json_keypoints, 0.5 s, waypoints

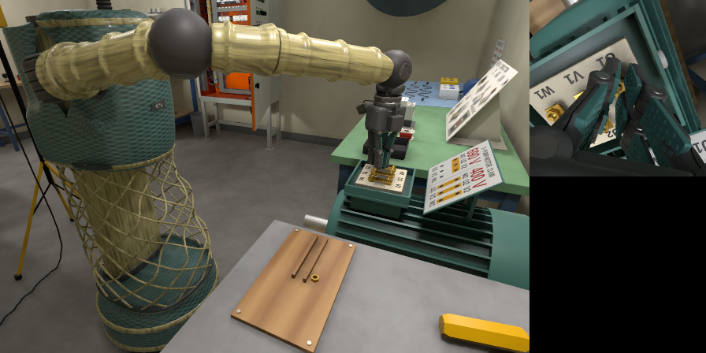R 904 70 89, 0 0 -100, 71 70 0, 8. Base. Camera 978 -737 420, -42 79 -44, 89 45 -3
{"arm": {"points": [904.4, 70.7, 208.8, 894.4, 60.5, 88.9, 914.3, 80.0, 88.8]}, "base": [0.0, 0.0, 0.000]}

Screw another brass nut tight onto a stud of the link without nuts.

{"arm": {"points": [904.7, 69.6, 209.4, 895.4, 71.7, 89.4, 914.7, 66.6, 89.5]}}
